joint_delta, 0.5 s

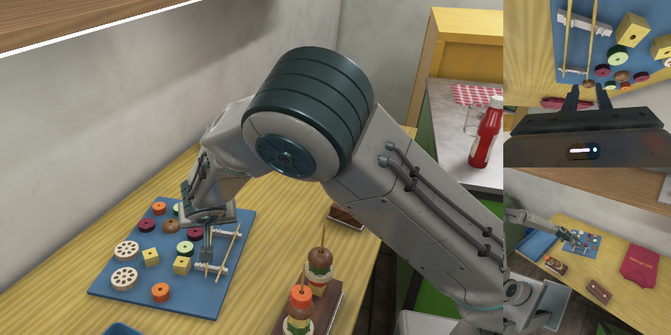R joints -13 43 -39 111 -40 14 94, 561 -273 88, 19 -62 -76, 94 35 -5, 31. Torso joints 499. Base. Camera 312 374 657, 20 -82 -53, -97 -23 0

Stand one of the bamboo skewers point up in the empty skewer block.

R459581451479507489620497 B500500500
